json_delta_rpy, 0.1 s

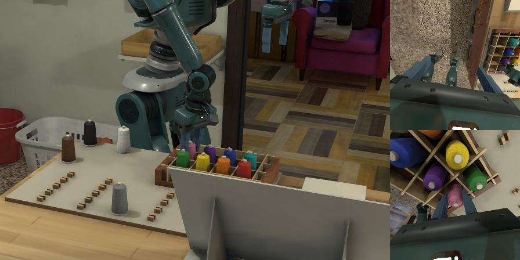R 332 -416 91, -17 5 -98, -30 -95 0, 33. L 410 -75 323, 0 0 -100, 0 -100 0, 110. Base. Camera 1154 -1819 772, -47 81 -36, 86 51 3

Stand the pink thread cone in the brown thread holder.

{"right": {"position": {"x": -0.1, "y": 0.0, "z": -1.0}, "grip": 0.00}}
